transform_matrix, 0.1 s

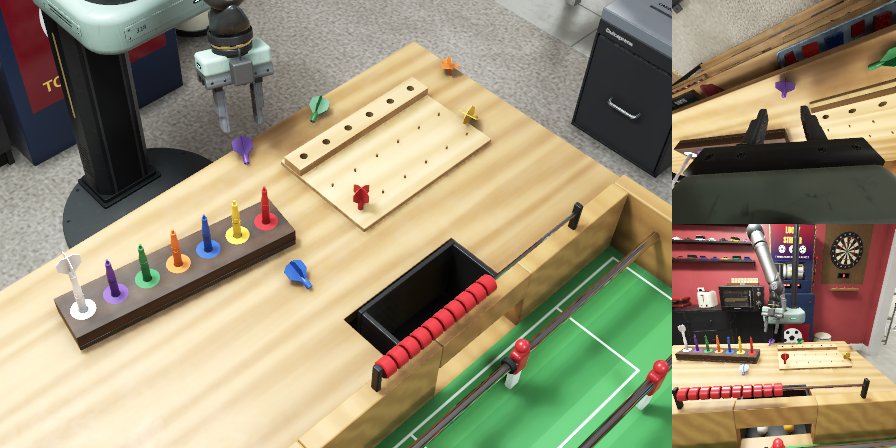R 463 -52 81, 28 -15 -95, 30 95 -6, 47. Base. Camera 1377 -716 1130, -47 45 -76, 68 73 1
matrix: -0.912 0.303 0.277 0.463 0.272 0.951 -0.145 -0.052 -0.308 -0.057 -0.950 0.081; gripper: 0.047
base: 0.000 0.000 0.000

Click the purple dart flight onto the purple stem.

matrix: -0.865 0.435 0.251 0.458 0.416 0.900 -0.126 -0.050 -0.280 -0.004 -0.960 0.065
